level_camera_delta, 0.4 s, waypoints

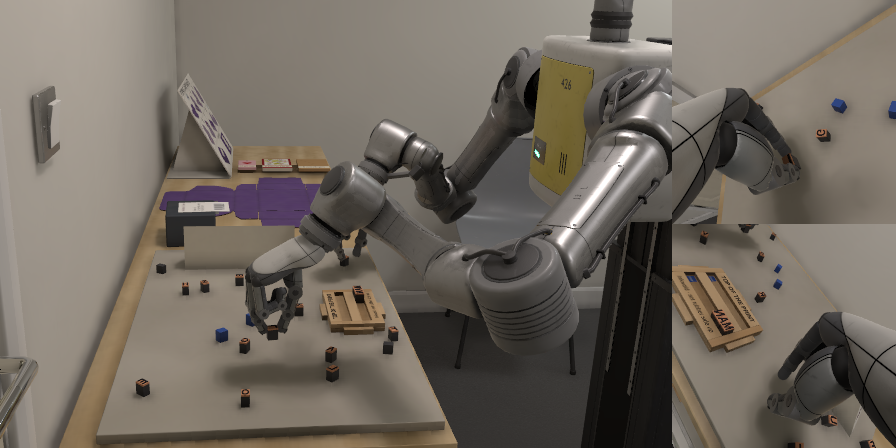R 40 503 1396, 0 100 0, -81 0 -59, 10, tips 16 32 134, 16 69 136, 7 47 80, -11 44 71. L -81 496 1042, 0 100 0, 96 0 27, 3, tips 16 -38 135, 17 -66 136, 7 -47 74, -11 -45 65. Base. Camera 577, 1 31 95, 100 -3 0

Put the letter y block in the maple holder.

R490511577500468501499t500500500i500500499m500500500r500500500 L543500604500507500497t500494499i501505498m500500500r500500500 B500500500
